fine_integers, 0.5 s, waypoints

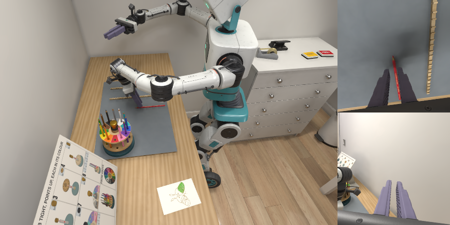R 671 -14 1181, 50 86 -10, 87 -50 1, 13. L 484 173 889, -30 -8 -95, 25 -97 0, 20. Base. Camera 248 961 1640, 6 -70 -71, -99 -11 2
67100,-1438,118144,-16738,-9729,-15191,1262,48402,17321,88897,30421,3860,-4804,1962,0,0,0

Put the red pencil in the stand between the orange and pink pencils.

67102,-1461,118124,-16741,-9719,-15191,1262,48500,16955,86417,30425,3839,-4804,1962,4,-1,-2
